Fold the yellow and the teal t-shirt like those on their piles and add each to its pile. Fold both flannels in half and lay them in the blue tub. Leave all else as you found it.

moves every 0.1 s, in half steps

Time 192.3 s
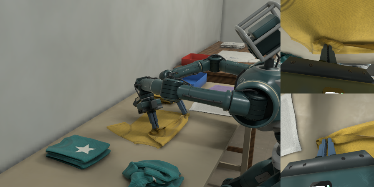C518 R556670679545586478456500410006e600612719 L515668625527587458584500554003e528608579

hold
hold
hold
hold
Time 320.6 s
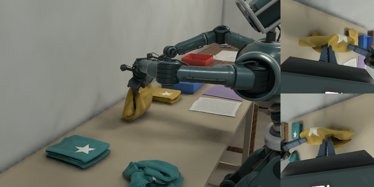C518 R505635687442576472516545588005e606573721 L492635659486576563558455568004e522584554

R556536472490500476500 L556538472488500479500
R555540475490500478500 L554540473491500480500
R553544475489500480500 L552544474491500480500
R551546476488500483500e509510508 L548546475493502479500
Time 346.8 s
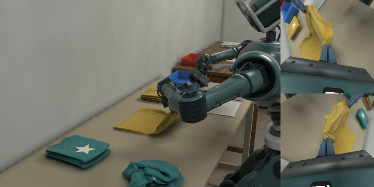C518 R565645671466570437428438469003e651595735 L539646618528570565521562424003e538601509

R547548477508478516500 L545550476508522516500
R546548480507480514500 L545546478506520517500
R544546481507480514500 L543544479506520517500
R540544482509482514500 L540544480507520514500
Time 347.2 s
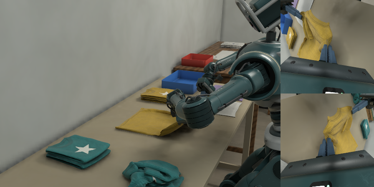C518 R575656667468570436441433455003e656598734 L549656614530571564501567426003e542604505

R538540481507482514500 L538542481506518513500
R536538481506484513500 L536540481506514513500
R535536484506486511500 L532536483506512513500
R532534487506488511500 L530534483504512511500
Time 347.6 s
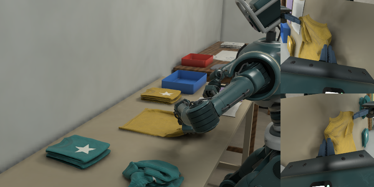C518 R582664663469571436454430445003e660600734 L557665610530570564486570430003e545606502

R528530488505490509500 L527530486503512509500
R524526490504492507500 L524526490503510508500
R514516493 L514514493502506506500
R506504498501498502500
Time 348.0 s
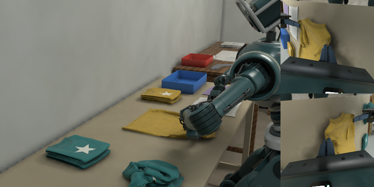C518 R587670660469571436461430441003e662601733 L562670608531571564477571433003e546607501

hold
hold
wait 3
R500500500500500500523 L500500500500500500523
hold
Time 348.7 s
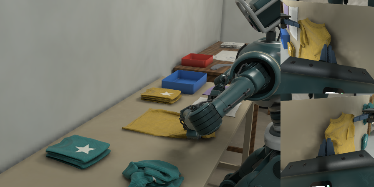C518 R587670660469570436461429441007e662601733 L562670607531571564477570433003e546607501

hold
hold
hold
hold
R501498502 L499498498
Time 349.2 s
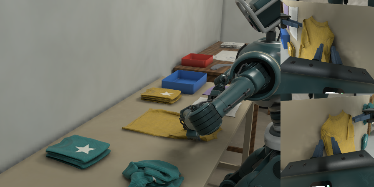C518 R587670660469571436461429441026e662601733 L562670607531571564477570433026e546607501

R505490513506498498500 L494488487496500501500
R508478525511498494503 L486478477491500505504
R508472525513500494500 L483470476487498506500
R505474520514500493500 L487470481484494503500
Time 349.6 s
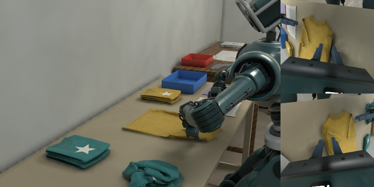C518 R589666664471575441460434436029e664598733 L559666604528575560476566429030e548604499

R500474513516498492500 L488472489482490502500
R494476506517498494497 L489472498479486501500
R492476501517498494500e470490506 L486472503477482500500
R489476499518498492495 L482474504475480500500e470494529
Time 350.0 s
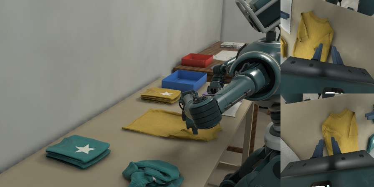C518 R588660666476583450457445428026e661596734 L557660603522584550483554418030e545602501

R486478496520496491500 L479476505473478501500
R485480494521496493500 L477476506473478501500
R483484493521496493500 L475478507473478501500
R483488493520498491495 L475482507473476501500
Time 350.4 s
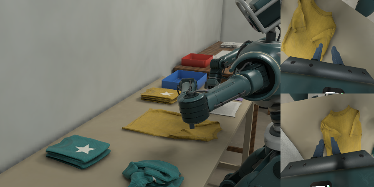C518 R585656665482591463456459420024e649596735 L552654604515592536498536407030e538601509

R480492492520498491500 L471484508475474500500
R478496491521496493500 L469486509477474500500
R475500489521496493500 L467488509480472498500
R474500486520498491496 L465488510485468499500
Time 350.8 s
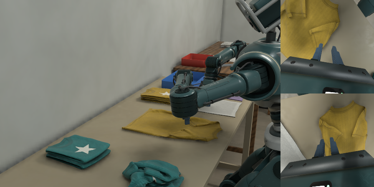C518 R580655663489597477456474414019e633595733 L545651606510597522517520403030e531600519

R471500484518498492500 L463490509487468500500
R471500483516498492500 L460492507489470499500
R469500483514498493500 L460494507489472499500
R468500481514498493496 L460494507489474499500
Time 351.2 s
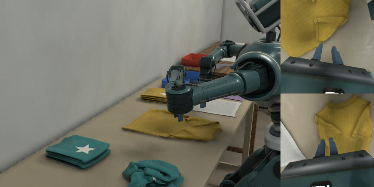C518 R573655659495599489456488411015e616594728 L537649607506599515539511409030e529599524

R473502482513498494500 L462496507492476501500
R475500483511498496500 L464498506492478501500
R476500485509498497500 L470498506494482500500
R481500488509500497500 L477498506494486500500
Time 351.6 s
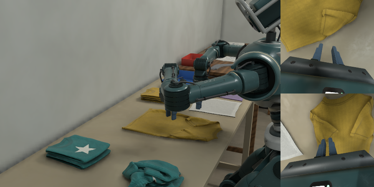C518 R568655655499600498457498410011e605593721 L529648608504599509553506416030e527598528

R489500493506500498500 L486500503
L496500501500496500500
hold
L500500500500500500500
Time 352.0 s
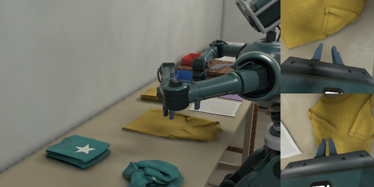C518 R566655654500600500457500410011e602593719 L528648609504600508557505418030e527598529

R501500502500500500503 L501502502
R503500508498506501500 L508508510e496494512
R506500517496512501504 L515516520498500501500e493500522
R508500525494518502500 L524522532497500503500
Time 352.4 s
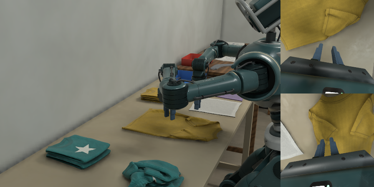C518 R567655656500600499453499412018e604593721 L529650611504600508557504418030e526598532

R509500531492522501506 L528528537495500504503
R510500535490526501500 L531532540494500502500
R512500534491530503507e551500527 L533534540494500502500
R512500534491532503500e553494526 L529536536495500504500
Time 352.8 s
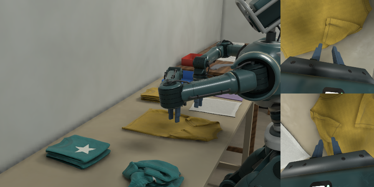C518 R569655663497600493437493422031e615593727 L535657619502600503557502418033e524601543

R510500535490534501503e555502524 L526540531495500504500
R507500532490534501500e551502520 L520538523496500501500
R507502527491534499500e543504515 L514536516496500501500
R508502525493534498500e535504509 L510534509
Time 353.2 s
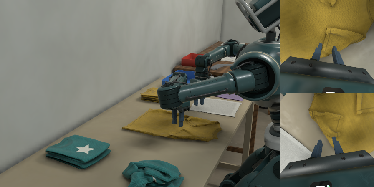C518 R571655670494599487420487441034e625594731 L540665625500600500557500418033e524606552

R505504521495532498500e528504507 L509530508
R504504518497530497500e521502505 L506526504
R503504514497526497500e516498505 L505522502
R503504509497520497500e511500502 L503518501
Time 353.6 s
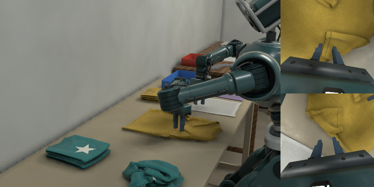C518 R572656674493599485409487461034e631594733 L541671626500600499556500417033e524609553

R501502508497516499500 L501514502
L500508500
hold
L500500500
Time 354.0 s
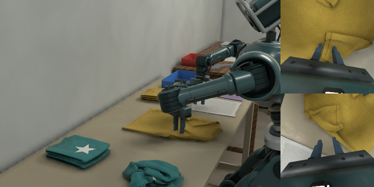C518 R572656675492598484406487468034e632594733 L541673626500600500556500417033e525609554

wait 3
L500502500
hold
hold
L500502500
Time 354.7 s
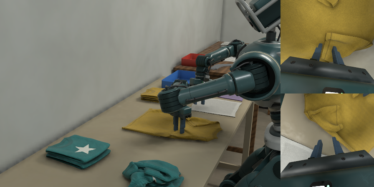C518 R572656675492598484406487468034e632594733 L541673626500600500556500417033e525610554

hold
L500502500
L500502500
hold
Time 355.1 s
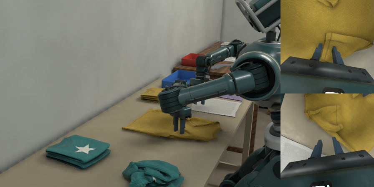C518 R572656675492598484406487468034e632594733 L541674626500600500556500417033e525610554

hold
hold
L502500499500500500494
L503500497
L502500495500500500489
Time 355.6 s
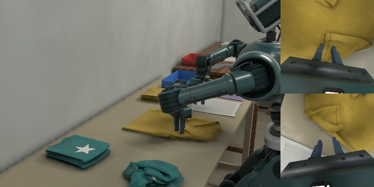C518 R572656675492598484406487468034e632594733 L542674625500600500556500417023e525610553

L502500495
L504500494500500500493
L504502492
L504502492500500500495
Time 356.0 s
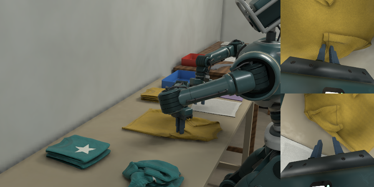C518 R572656675492598484406487468034e632594733 L543674624500600500556500417009e525610552

L504502494
L505502496500500500495
L504502494
L502502495
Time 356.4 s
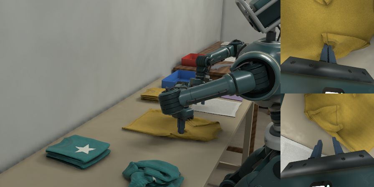C518 R572656675492598484406487468034e632594733 L543674623500600500556500417002e525610551

L501502497
hold
hold
R497502492501502497500 L499490496504500499500
R492506484501504497500 L499480492506502498500
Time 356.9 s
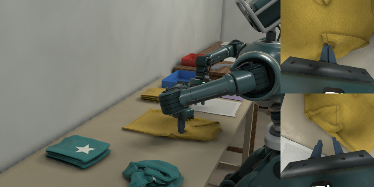C518 R572656674493599485406489469034e631594733 L543673622500600501556501417002e525610550

R488508477503506497500 L497470486508502497500
R486512473505506496500 L497462484509504495500
R483514470507508496500 L495460479509504495500
R482516466507508496500 L493462475511504494500
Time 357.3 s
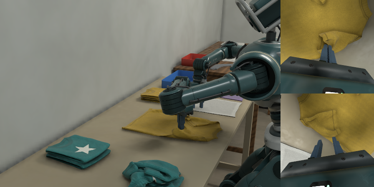C518 R568659668495599489404493473034e622596730 L543665618503600508554505416002e525607542

R482516466508506497500 L493466473514506493500
R482518466508504497500 L492470471515508495500
R483522468509504495500 L491472467515508495500
R483522470509504495500 L490476465517508494500
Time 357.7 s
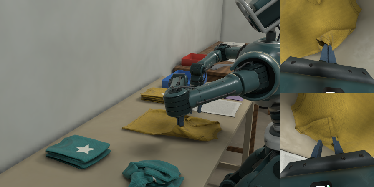C518 R565663661498600495403497476034e610598724 L541658612508598519550512414002e528604529

R486522473508502497500 L491480467515508495500
R490520478506502498500 L492486471513508495500
R492516484504502499500 L494490477509506495500
R494512487504502499500 L495494480507504496500
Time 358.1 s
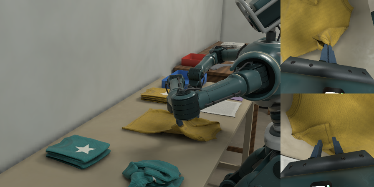C518 R562667656500600499403500478034e603600719 L539656606513595527546518413002e533601517

R496506493
L499500496
R500500500
hold
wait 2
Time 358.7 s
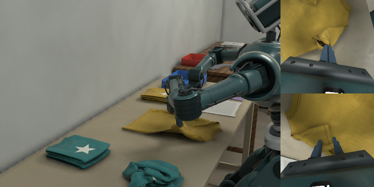C518 R562668656500600500402500478034e602601718 L539655605514595528546519413002e534601515

R500506500
R498514501
R498522501
R498524501
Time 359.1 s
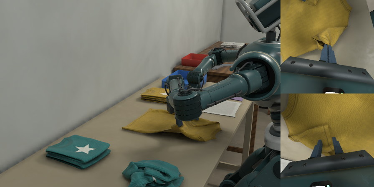C518 R562671656500600500402500478034e602602718 L539655605514595528546519413002e534601515

R500522500
R500516500
R500508500
hold
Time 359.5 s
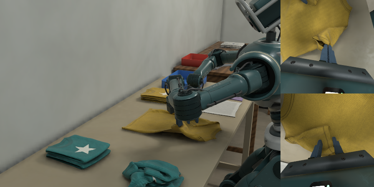C518 R562674656500600500402500478034e602604717 L539655605514595528546519413002e534601515

hold
R500502500
hold
R500502500
hold
R499502498
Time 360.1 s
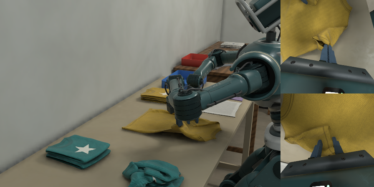C518 R562674656500600500402500478034e602604717 L539655605514595528546519413002e534601515

hold
R500502500
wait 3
R503500501498500501493
R504502501
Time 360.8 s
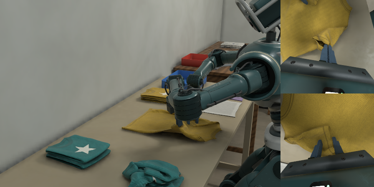C518 R562675656500600500402500478034e602604717 L539655605514595528546519413002e534601515

R506502500500500500490
R507502502500500500493
R507502502500500500490
R507502502
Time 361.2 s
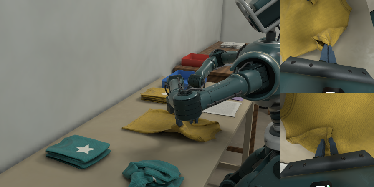C518 R563675656500600499402500478014e603605718 L539655605514595528546519413002e534601515

R505502502500500500495
R507502502
R507502502500500500495
R507502502
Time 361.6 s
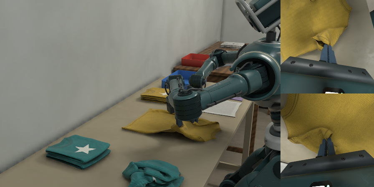C518 R565675656500600499402500478004e604605719 L539655605514595528546519413002e534601515

R505502502
hold
hold
R502502499
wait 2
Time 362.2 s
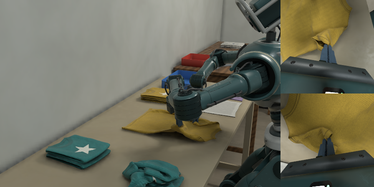C518 R565675657500600499402500478004e605605719 L539655605514595528546519413002e534601515

hold
R499488498498498501500
R499476496496496501500
R498466494493494504500
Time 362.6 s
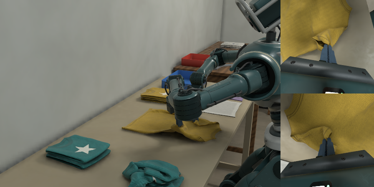C518 R565671656499600497403498476004e605604720 L539655605514595528546519413002e534601515

R499464490491494505500
R495468487489492506500
R492474484489490506500
R491480480489490506500
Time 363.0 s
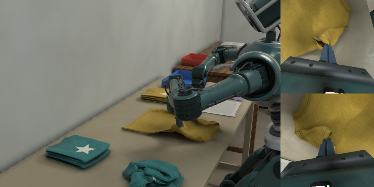C518 R564665653495599490405492470004e607601721 L539655605514595528546519413002e534601515

R488486477489490506500
R486492471490488508500
R485494469488488508500
R485496469488486508500
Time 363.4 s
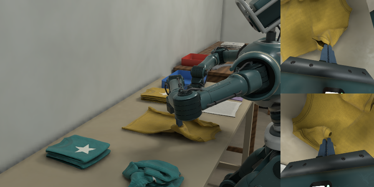C518 R561663647491598481408484463004e606602721 L539655605514595528546519413002e534601515

R485500469490486508500
R486508471492488507500
R487514475492490509500
R488520477492490509500
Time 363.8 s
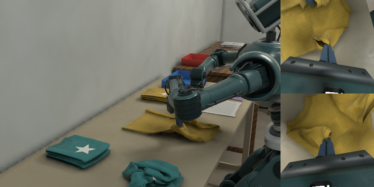C518 R558665641487596474413477456004e604605719 L539655605514595528546519413002e534601515

R491522480492490507500
R492522482493492504500
R493516486495494504500
R496510493499496503500
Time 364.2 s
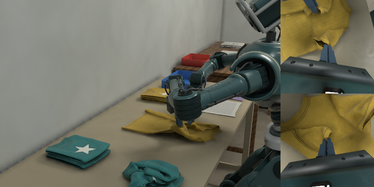C518 R557669638486594469416472453004e604608717 L539655605514595528546519413002e534601515

hold
hold
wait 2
R503494497
R504488494
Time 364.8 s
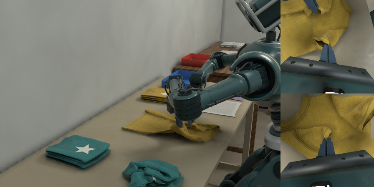C518 R557669637486594470417472452004e604609717 L539655605514595528546519413002e534601515

R505484490
R507486489498500501500
R508492487
R508496487501498502500
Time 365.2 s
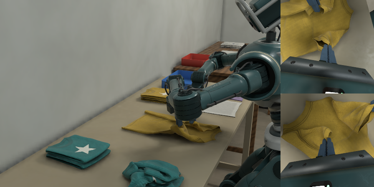C518 R558666635485594469417471453004e603608717 L539655605514595528546519413002e534601515

R508504487501494502500
R506510487501494502500
R504514488501494502500
R503514490
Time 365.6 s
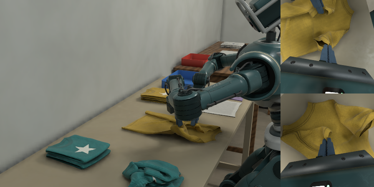C518 R559668632485594469419471449004e602609715 L539655605514595528546519413002e534601515

hold
hold
R500500500
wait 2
R500500500500500500525
hold
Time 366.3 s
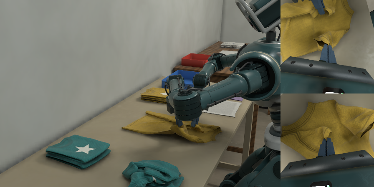C518 R560669632485594469419471449005e601610715 L539655605514595528546519413002e534601515

hold
hold
hold
hold
R499500498
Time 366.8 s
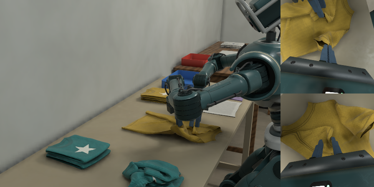C518 R560669632485594469419470449029e601610715 L539655605514595528546519413002e534601515

R485502488
R472500480502502499500
R471480483502510495500
R476458491503520490500
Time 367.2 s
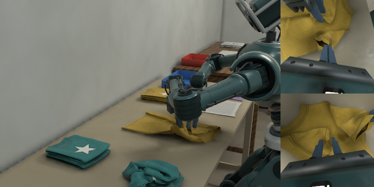C518 R555668629486594470417472451029e597609711 L539655605514595528546519413002e534601515

R486452513503526490500
R495458535501530491500
R506462561499532490500
R514466578500534487500e547470550
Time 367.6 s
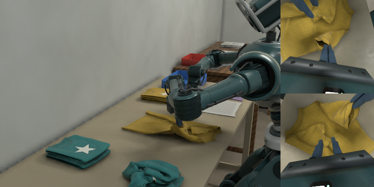C518 R554658635487596474407479470029e599604714 L539655605514595528546519413002e534601515

R517472587500536487500
R518478589501536489500
R517484585499536490500
R513490582496536489500
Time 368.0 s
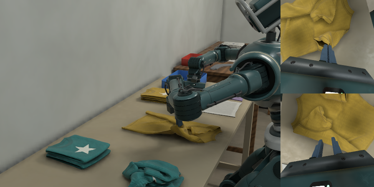C518 R557653654488597477401487497029e612599725 L539655605514595528546519413002e534601515

R511494575497536491500
R508494573497536491500
R508494571497536491500
R507496570495534491500
